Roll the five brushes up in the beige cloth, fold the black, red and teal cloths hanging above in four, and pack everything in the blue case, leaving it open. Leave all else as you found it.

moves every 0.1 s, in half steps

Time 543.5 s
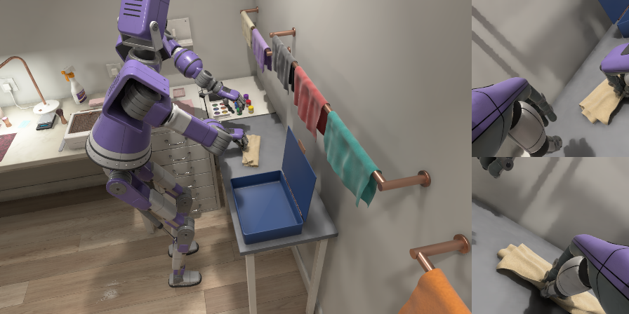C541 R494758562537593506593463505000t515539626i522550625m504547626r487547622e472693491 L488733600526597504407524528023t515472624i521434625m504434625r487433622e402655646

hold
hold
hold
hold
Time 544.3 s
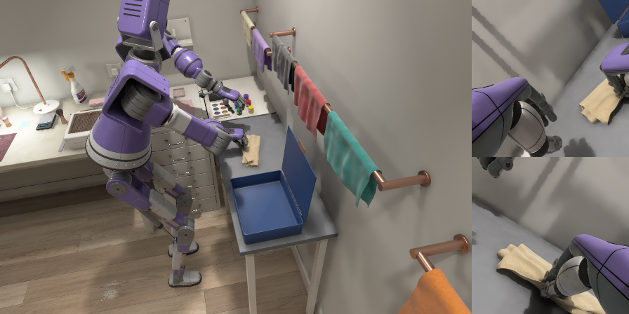C541 R494758562537593506593463504000t515539626i522550625m504547626r487547622e472693491 L488733600526597504407524528023t515472624i521434625m504434625r487433622e402655646

hold
hold
hold
hold
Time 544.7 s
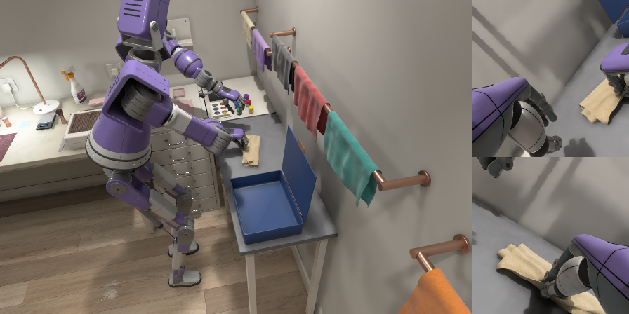C541 R494758562537593506593463504000t515539626i522550625m504547626r487547622e472693491 L488733600526597504407524528023t515472624i521434625m504434625r487433622e402655646

hold
hold
hold
hold
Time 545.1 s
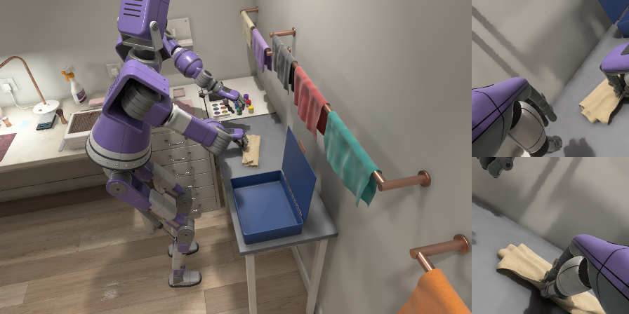C541 R494758562537593506593463504000t515539626i522550625m504547626r487547622e472693491 L488733600526597504407524528023t515472624i521434625m504434625r487433622e402655646

hold
hold
hold
hold
hold
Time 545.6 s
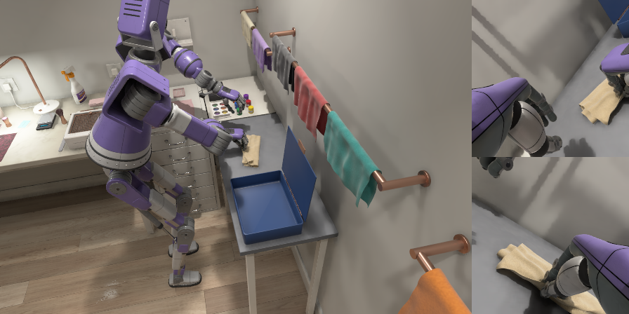C541 R494758562537593506593463504000t515539626i522550625m504547626r487547622e472693491 L488733600526597504407524528023t515472624i521434625m504434625r487433622e402655646

hold
hold
hold
hold
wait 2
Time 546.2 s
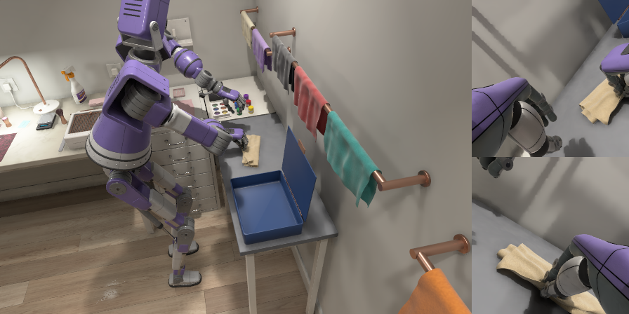C541 R494758562537593506593463504000t515539626i522550625m504547626r487547622e472693491 L488733600526597504407524528023t515472624i521434625m504434625r487433622e402655646

hold
hold
hold
hold
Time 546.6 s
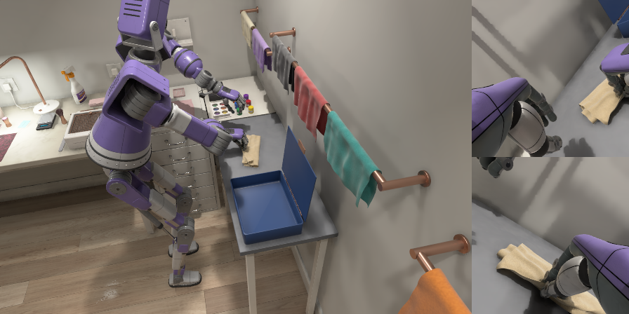C541 R494758562537593506593463504000t515539626i522550625m504547626r487547622e472693491 L488733600526597504407524528023t515472624i521434625m504434625r487433622e402655646

hold
hold
hold
hold
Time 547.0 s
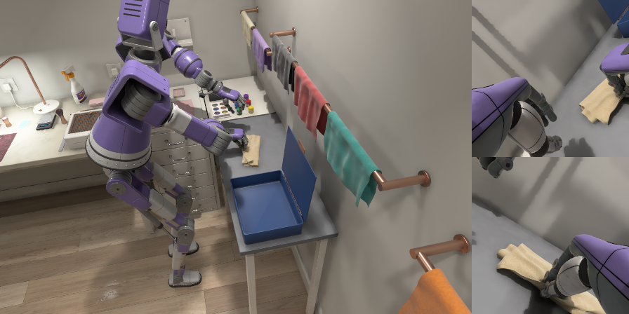C541 R494758562537593506593463504000t515539626i522550625m504547626r487547622e472693491 L488733600526597504407524528023t515472624i521434625m504434625r487433622e402655646

hold
Rt501509497i499498499m500502499r500504500
R500500500501502504500t501498499i500511502m499511500r500511500
R500498500500502506500t501490498i500514500m500512499r500515501
